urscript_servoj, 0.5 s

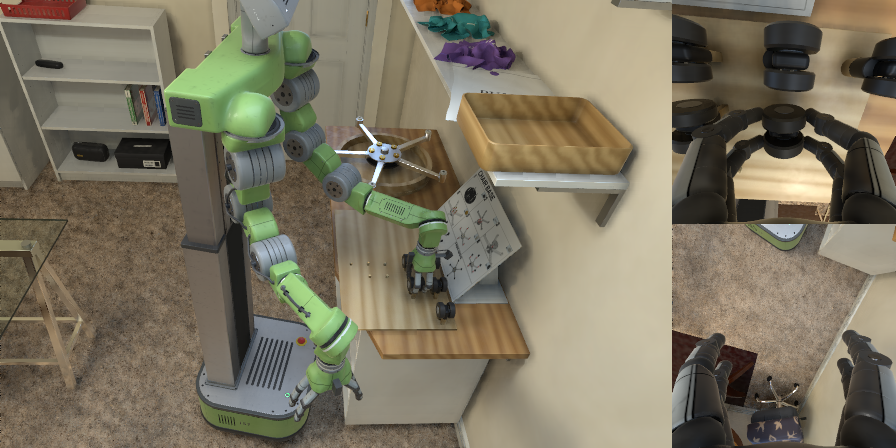R joints 52 -22 79 53 124 142 41, 326 -512 974, 0 0 -100, 86 52 0, 126, tips 18 -74 147, 18 74 147, -18 74 147, -18 -74 147. L joints -22 14 31 49 142 116 -91, 537 8 853, 0 0 -100, 26 -97 0, 42, tips 19 29 146, 18 -29 146, -18 -29 146, -18 29 146. Torso joints 787. Base. Camera 368 -1068 1978, -8 75 -65, 98 16 7
servoj([0.9093, -0.3773, 1.3718, 0.9277, 2.1685, 2.4855, 0.7152]) # right
rq_move(0) # right
set_thumb([0.018, -0.074, 0.147]) # right
set_index([0.018, 0.074, 0.147]) # right
set_middle([-0.018, 0.074, 0.147]) # right
set_ring([-0.018, -0.074, 0.147]) # right
servoj([-0.3919, 0.2430, 0.5495, 0.8546, 2.4699, 2.0178, -1.5883]) # left
rq_move(170) # left
set_thumb([0.019, 0.029, 0.146]) # left
set_index([0.018, -0.029, 0.146]) # left
set_middle([-0.018, -0.029, 0.146]) # left
set_ring([-0.018, 0.029, 0.146]) # left
set_torso([0.787])
set_base([0.000, 0.000, 0.0000])

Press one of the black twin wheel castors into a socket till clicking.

servoj([0.9097, -0.3783, 1.3722, 0.9284, 2.1686, 2.4855, 0.7149]) # right
servoj([-0.3856, 0.1785, 0.7392, 0.8899, 2.3231, 2.2651, -1.7232]) # left
rq_move(200) # left
set_thumb([0.019, -0.005, 0.131]) # left
set_index([0.018, 0.019, 0.120]) # left
set_middle([-0.018, 0.018, 0.121]) # left
set_ring([-0.018, -0.018, 0.121]) # left
set_base([0.000, 0.000, -0.0002])
